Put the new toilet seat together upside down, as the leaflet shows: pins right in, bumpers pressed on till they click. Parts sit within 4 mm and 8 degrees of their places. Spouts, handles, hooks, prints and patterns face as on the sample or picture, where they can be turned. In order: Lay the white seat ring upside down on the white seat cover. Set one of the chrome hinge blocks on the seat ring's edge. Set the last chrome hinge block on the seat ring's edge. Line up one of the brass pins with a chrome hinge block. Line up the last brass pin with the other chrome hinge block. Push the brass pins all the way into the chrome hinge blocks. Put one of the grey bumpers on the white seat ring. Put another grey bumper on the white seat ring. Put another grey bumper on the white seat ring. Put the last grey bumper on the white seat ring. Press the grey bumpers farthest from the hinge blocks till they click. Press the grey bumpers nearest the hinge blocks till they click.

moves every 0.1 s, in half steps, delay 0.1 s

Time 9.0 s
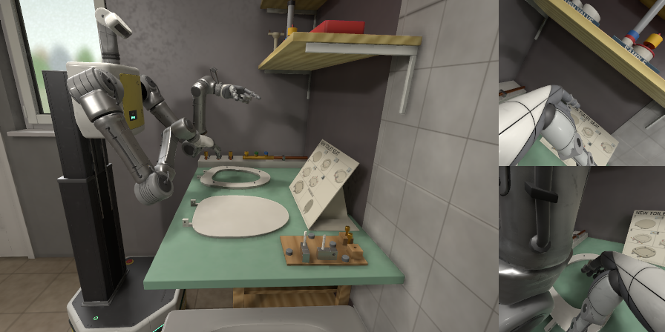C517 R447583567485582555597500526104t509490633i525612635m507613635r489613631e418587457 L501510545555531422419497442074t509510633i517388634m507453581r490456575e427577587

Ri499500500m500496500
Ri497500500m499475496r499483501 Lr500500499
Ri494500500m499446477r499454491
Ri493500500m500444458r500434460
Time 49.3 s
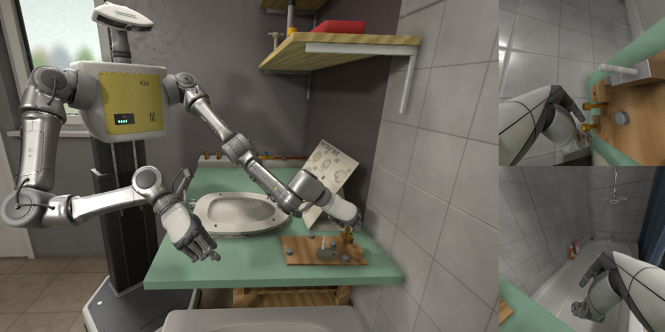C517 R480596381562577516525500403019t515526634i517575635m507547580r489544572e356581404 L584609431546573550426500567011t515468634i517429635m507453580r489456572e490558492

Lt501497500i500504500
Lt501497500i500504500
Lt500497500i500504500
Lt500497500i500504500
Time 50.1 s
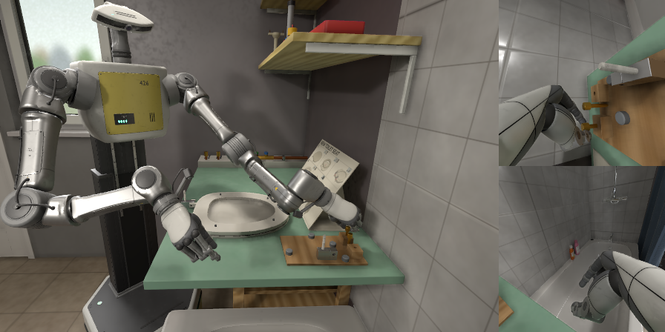C517 R480596381562577516525500403019t515526634i517575635m507547580r489544572e356581404 L585609431546573550426500567002t516464634i517437635m507453580r489456571e490558492

Ri500501500 L496496502t504464482m500500497r500500497
R493496495500502500500 L496494502t505463482i507532483m500500497r500500497
R485496485501504502500 L496488502t503471487i505526487m500500497r500500497
R472494467500512504500 L496476500t501482493i503516493m500500497r500499497
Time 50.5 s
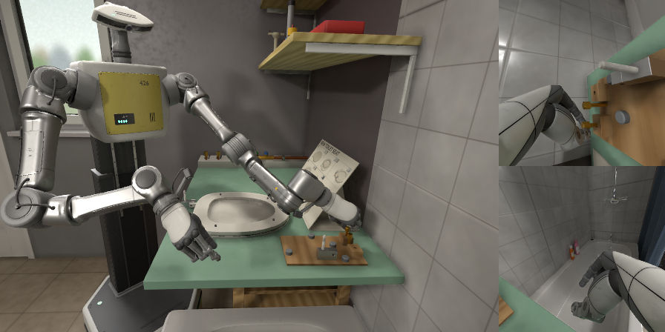C517 R480596381562577516524500403019t515526634i517575635m507547580r489544572e356581403 L585609431546573550426500567000t517457632i518442633m507452576r489456567e491558492

R462490452501518506500 L495462503t501485494i503514494m500500497r500499497
R452488439501526511500e496488484 L492448502498500501500t499506503i499492503m500501507r500501506
R448488430502532512500e501486484 L486438503497500504500t499505503i498496503
R446488427501538511500e505490488 L468436503493500508500t500492498i498508497m500500505r500500505
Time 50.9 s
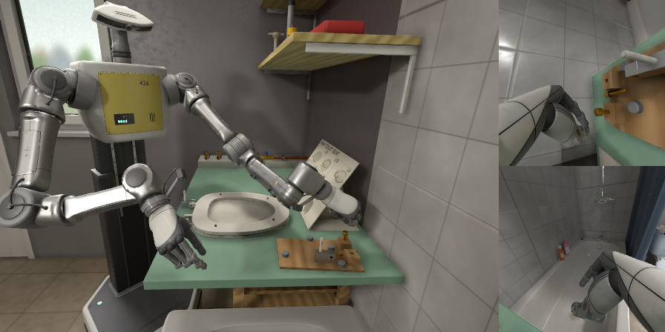C517 R472595371560579509512502401019t515526634i517576635m507547580r489544572e354580402 L584602431546574550426500567000t518455632i521443634m507453574r489456565e492559494

R446490427501540511500e509492491 L449440502487502514500t499501501i498499500m500499501r500499502e500518527
R451492437500536509500e511492492 L439454505483502516500i499498501r500500501
R473494466e511494494 L462474504489502510500m500500501
R491496491499506503500
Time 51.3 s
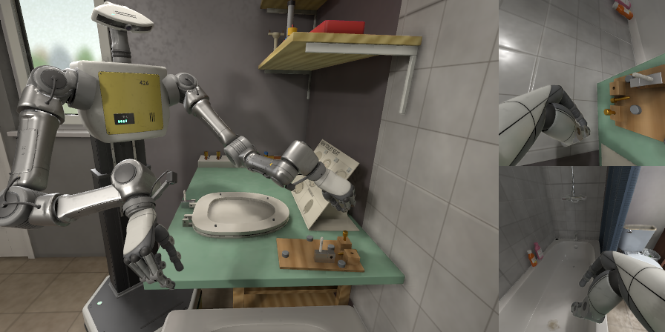C517 R461593356555584495485504401019t515526634i517576635m507547580r489544572e354578400 L575590431540581542427500569000t517457634i517440635m507453580r489456571e492563501

hold
hold
hold
hold
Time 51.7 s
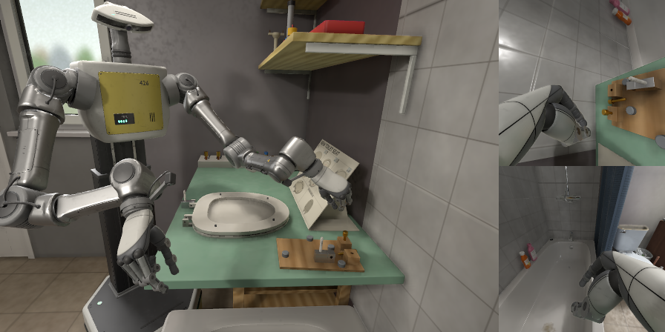C517 R460593354554584494483503402019t515526634i517576635m507547580r489544572e355578399 L573590431539583541427500569000t517458635i517440636m507453580r489457572e491564501

Lt500503500i500498500
Lt499506500i499494500
Lt499509500i499491500
R498498501 Lt498511500i499489500
hold
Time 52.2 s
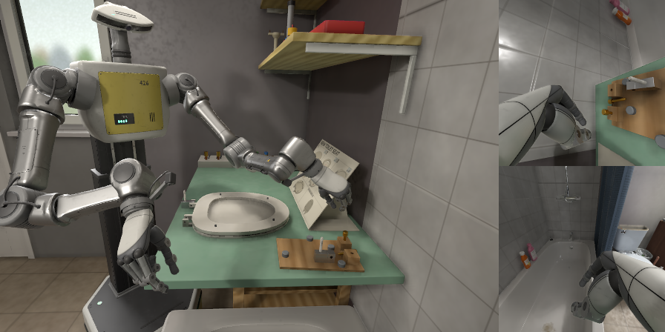C517 R460593354554584493483503402019t515526634i517576635m507547580r489544572e355578399 L573590431539583541427500569004t516464635i517435636m507453580r489457572e491564501

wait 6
L499496503
hold
L498496501
hold
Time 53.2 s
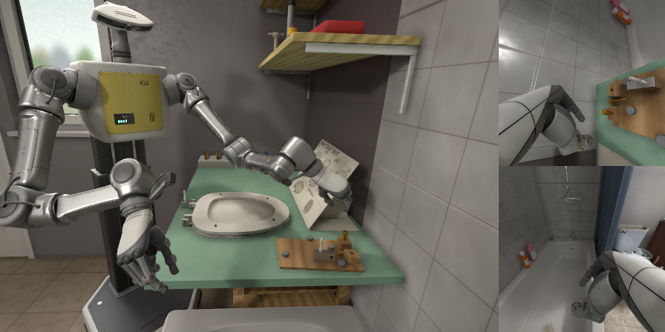C517 R460593354554584493483503402019t515526634i517576635m507547580r489544572e355578399 L573590431539583541427500569015t515472635i516427636m507453580r489457572e491564501

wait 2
R492498497500502500500 L489496501498500501500
R482496491500504500500 L478494500497500504500
R462494479501510502500 L456492498493502508500
R443494469499516503500 L435488493489502513500
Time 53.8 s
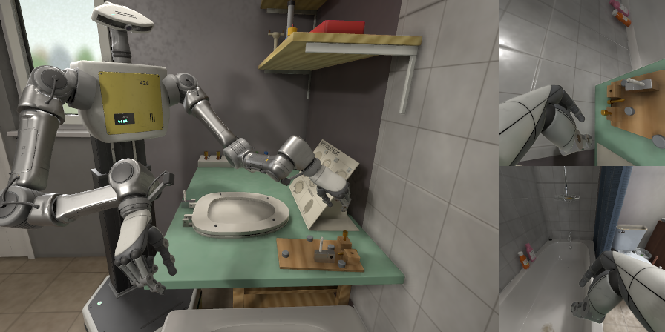C517 R459593353553584493481503402019t515526634i517576635m507547580r489544572e354578399 L571589431538583540427500569015t515472635i516427636m507453580r489457572e491565501

R427492459500522504500e471498492 L416486490485502519500
R417492453500528504500e470496491 L404488489482502525500
R411492447500534504500e472496494 L402490490479502529500
R411494447498536505500e476496497 L402492490478504532500e478522509
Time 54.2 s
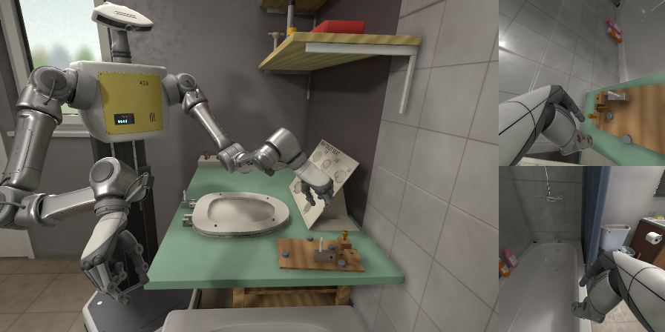C517 R444592345550586485467503406019t515526634i517576635m507547580r489544572e347578399 L555587429527591530429498570016t515472635i516427636m507453580r489457572e484571503

R413494446497536504500e478496496 L402492490476504533500e492516524
R413496446496536502500e478498496 L403492492476504531500e491518525
R413496446496536502500e478498498 L401494493476504531500e484522522
R414496443496536500500e480496497 L401494491476504533500e483522523
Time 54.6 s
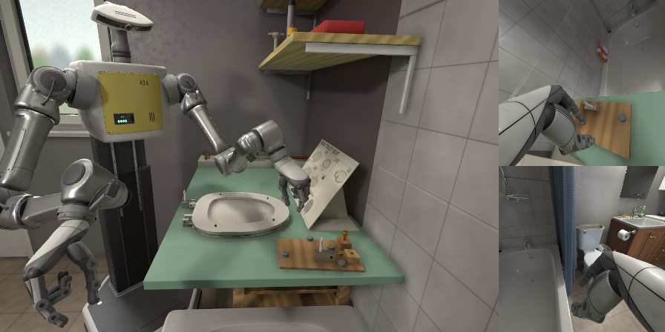C517 R425591333543586472444501417019t515526634i517576635m507547580r489544572e341578398 L534586426508599513432495573016t515472635i516427636m507453580r489457572e480576507

R416500442495536498500e482496496 L402494490476504533500e488520529
R418502442495534498500e484496495 L402496490474504532500e480522526
R419506441494534497500e487494496 L403498492474504532500e478524532
R426508441494532497500e490494494 L402496490473504530500e481522537
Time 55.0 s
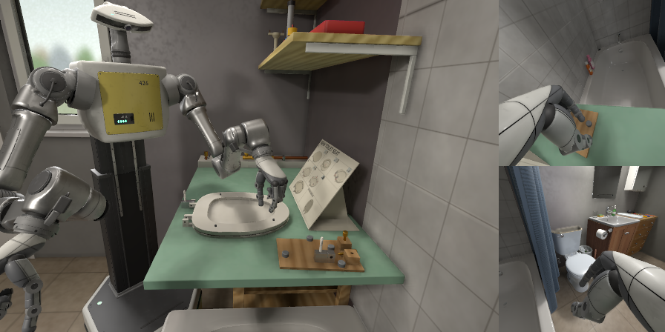C517 R407591320535585460425500434019t515526634i517576635m507547580r489544572e336577398 L512586423486599496435494576016t515472635i516427636m507453580r489457572e476582513

R441514447494526497500e496494493 L402496490473504530500e477524537
R458514454496518497500 L402498490473504530500e473524539
R475512470497510499500 L401498491473506530500e466526538
R487508484497506499500 L401500493473504530500e465524541
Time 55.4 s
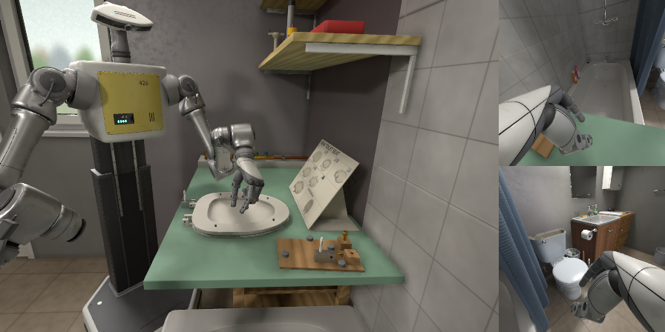C517 R394594308529582451414501449019t515526634i517576635m507547580r489544572e334576397 L491585420466592479438496579016t515472635i516427636m507453580r489457572e471587521

L401500493473504530500e462524540
L405500491475504526500e466520538
L415500493480502522500e471516531
R501498502 L429498494483502516500e470514520
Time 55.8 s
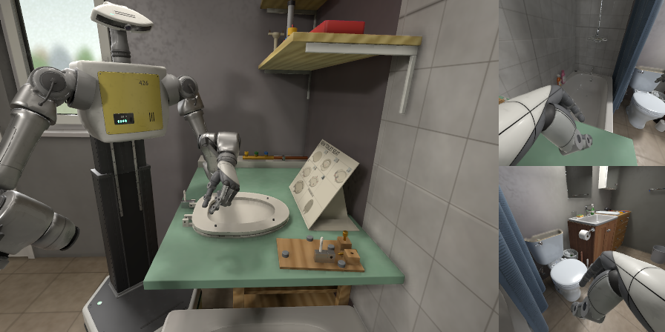C517 R392595305528582450413500452019t515526634i517576635m507547580r489544572e334575396 L470584417449578464442499581016t515472635i516427636m507453580r489457572e463592530

L451498496489502510500e481510510
L471498497e497502506
L489500501499500503500e505498504
Le504498503
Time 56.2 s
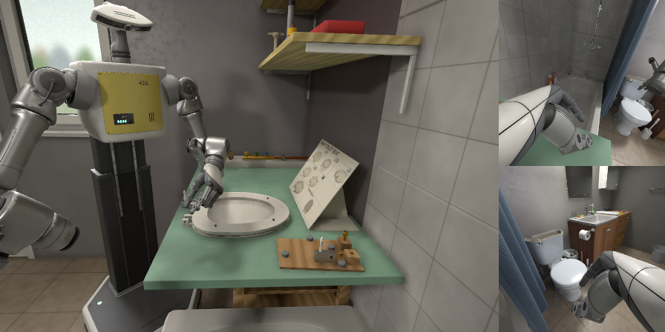C517 R392595305528582450413500452019t515526634i517576635m507547580r489544572e334576396 L458584416443571459442500582016t515472635i516427636m507453580r489457572e459594533

L499498503
L499498503
hold
hold
R502496504
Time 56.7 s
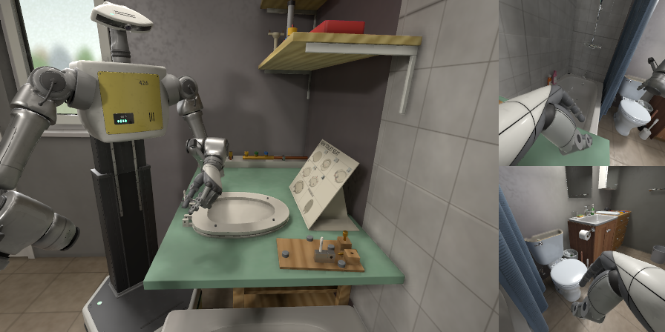C517 R392595305528582450413500452019t515526634i517576635m507547580r489544572e334575396 L458584416442571459442500582016t515472635i516427636m507453580r489457572e459594533

R503496505 L502500504
hold
hold
hold
B500500502
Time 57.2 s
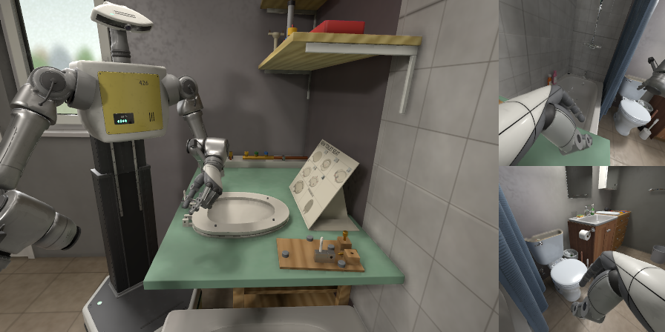C517 R393595305528582450413500452019t515526634i517576635m507547580r489544572e334575396 L458584416442571459442500582016t515472635i516427636m507453580r489457572e459594533

B500499509
B499498519
B499497529
B499497538
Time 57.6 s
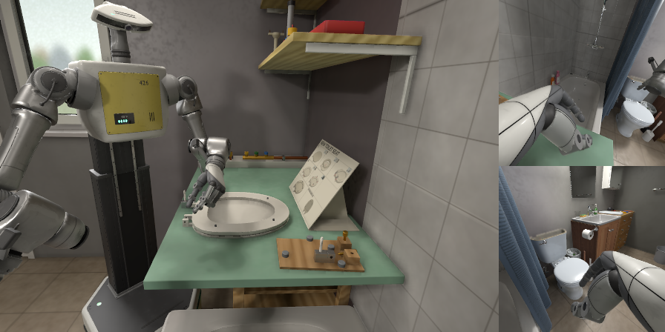C517 R400595306530582451414500448019t515526634i517576635m507547580r489544572e337575395 L461584419444571457439500579016t515472635i516427636m507453580r489457572e458594536

B498496547
B498495555
B498494563
L499498503 B498494569
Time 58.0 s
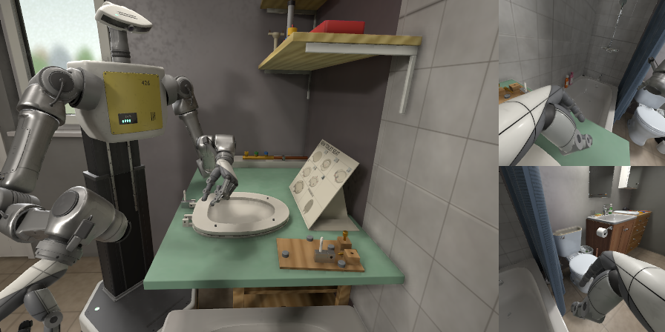C517 R428595312537582456423500436019t515526634i517576635m507547580r489544572e351575391 L472584432451571449428500570016t515472635i516427636m507453580r489457572e453594546

B497494574
B497493578
B497492581
B498492584
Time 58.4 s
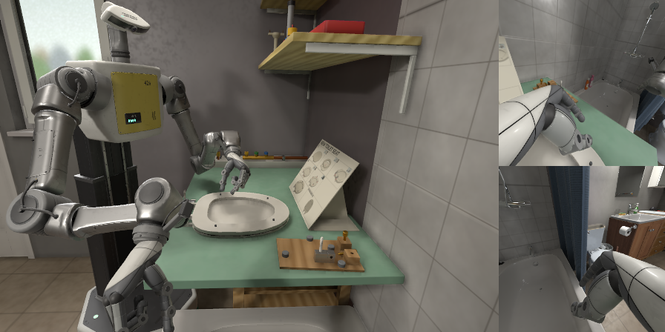C517 R468595327545582465439500421019t515526634i517576635m507547580r489544572e375575388 L485584455463571440415500552016t515472635i516427636m507453580r489457572e442594561

B498493584
B497493583
B497493580
B497493577
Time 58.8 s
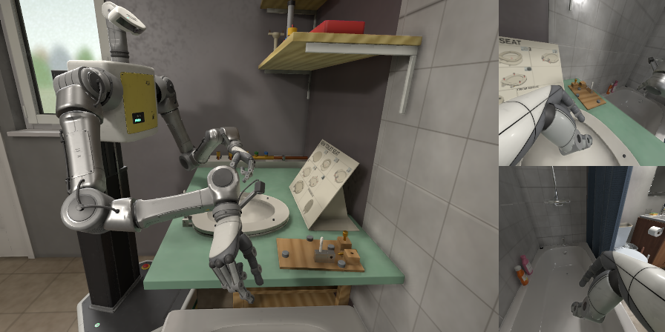C517 R508596355553582477460500409019t515526634i517576635m507547580r489544572e403575391 L494584483479571432405500530016t515472635i516427636m507453580r489457572e425594575

B498493572
B498494566
B498495560
B498495553
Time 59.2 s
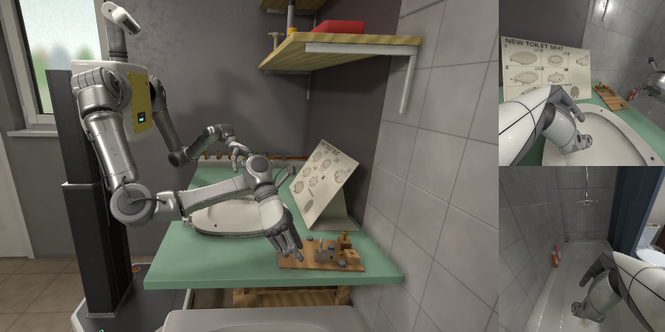C517 R535595385556582488479500402019t515526634i517576635m507547580r489544572e426575399 L495584507493571430400500510016t515472635i516427636m507453580r489457572e409594584

B498496544
B499497534
B499498525
B500498515
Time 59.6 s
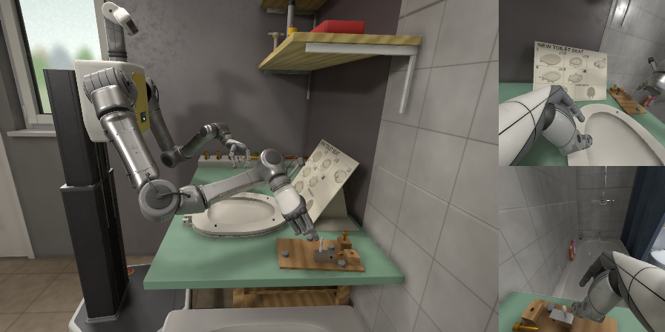C517 R548595405557582495491500400019t515526634i517576635m507547580r489544572e439575407 L493584521502571429400500498016t515472635i516427636m507453580r489457572e397594588

hold
hold
hold
hold
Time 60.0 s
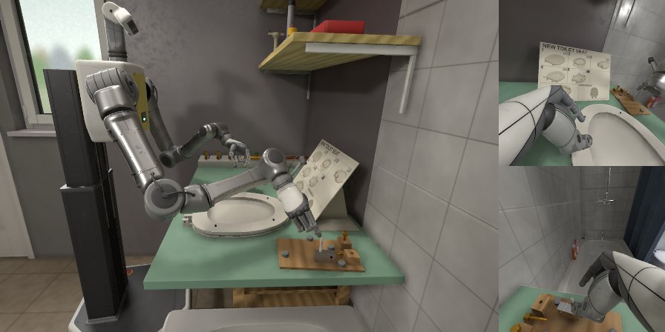C517 R550595408557582496493500400019t515526634i517576635m507547580r489544572e442575408 L493584523503571429400500496016t515472635i516427636m507453580r489457572e395594588

R495504503 L496508502
R492514502 L496522500
R489528501 L493542499
R492540502500498500500 L493554499500498500500
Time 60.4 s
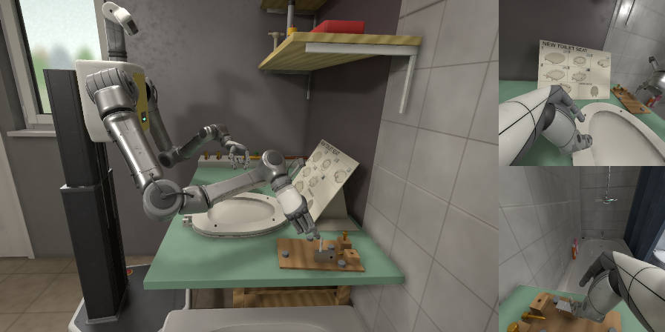C517 R549598408557582496493500400019t515526634i517576635m507547580r489544572e441576408 L493588523503571429400500496016t515472635i516427636m507453580r489457572e394594588

R499544503 L494548501
R504540500 L494532501
R506528499 L496516502
R505514502
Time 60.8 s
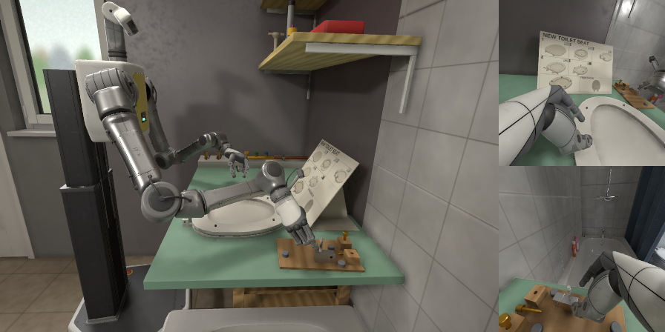C517 R549607408557582497494500400019t515526634i517576635m507547580r489544572e439578410 L492597523503571429400500495016t515472635i516427636m507453580r489457572e388595587

hold
R499498503
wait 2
R503504501
R510512502e513494502
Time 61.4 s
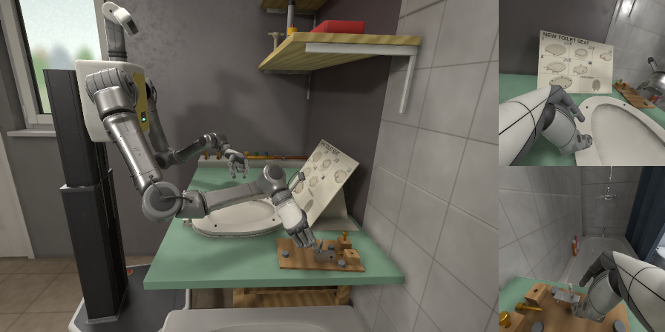C517 R550608408557582497494500400019t515526634i517576635m507547580r489544572e439578411 L492597523503571429400500495016t515472635i516427636m507453580r489457572e388595587

R517522502498500501500
R522528502
R519526501
R513520500t500502500i499498500
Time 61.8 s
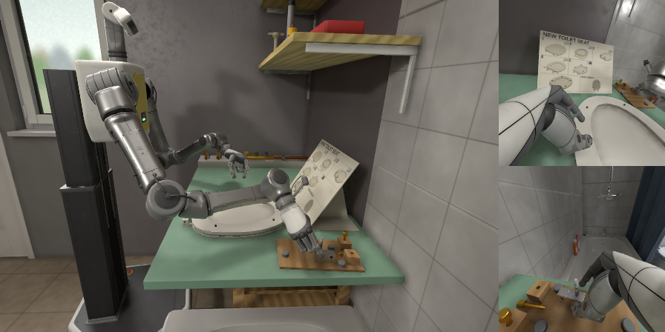C517 R554613408557582496494500400019t515526634i517576635m507547580r489544572e442578412 L492597523503571429400500495016t515472635i516427636m507453580r489457572e388596587

R507512501t501505500i500495500
R503506501t501508500i500492500
Rt502510500i501490500
Rt500503499i500496499
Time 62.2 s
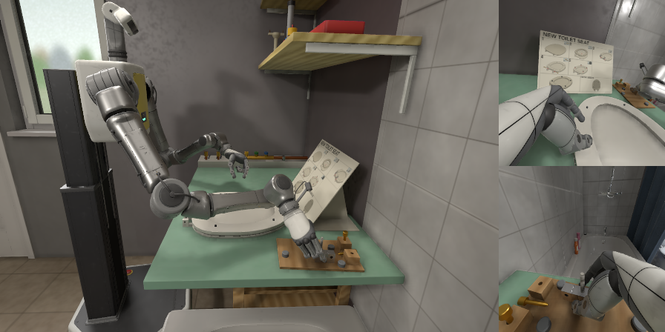C517 R556617408557582496494500400012t515531634i517571636m507547580r489544572e444577414 L492597523503571429400500495016t515472635i516427636m507453580r489457572e388596587

Rt501516495i502483494m500500497r500500498
Rt503530487i505470486r500500497
Rt505540480i508462479m500500496r500500497
Rt505539481m500500497r500500497
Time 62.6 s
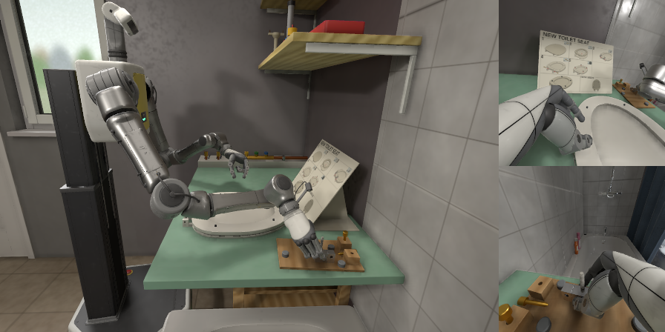C517 R556617408557582496494500400005t516535633i517566635m507547578r489544570e444577414 L492597523503571429400500495016t515472635i516427636m507453580r489457572e388596587

Rt505538481m500500497r500500497
Rt504538481m500500497r500500497
Rt505538481m500500497r500500497
Rt505538481m500500497r500501497
